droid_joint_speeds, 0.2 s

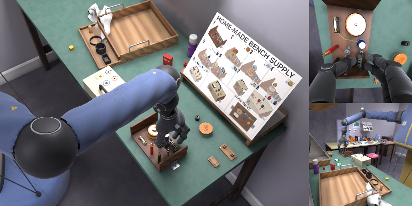R joints 100 49 -120 96 -64 -2 113, 810 -398 70, 11 -3 -99, 91 40 9, 22, tips 0 -23 177, 15 22 178, -15 22 178. Torso joints 738. Base. Camera 608 -994 1159, 13 58 -80, 98 -22 0

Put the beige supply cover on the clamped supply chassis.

[0.14, 0.05, 0.02, 0.13, -0.10, -0.04, -0.06, 0.80, 0.000, 0.000, 0.000, 0.000, 0.000, 0.000, 0.000, 0.000, 0.000, -0.001, 0.000, 0.000, 0.00]
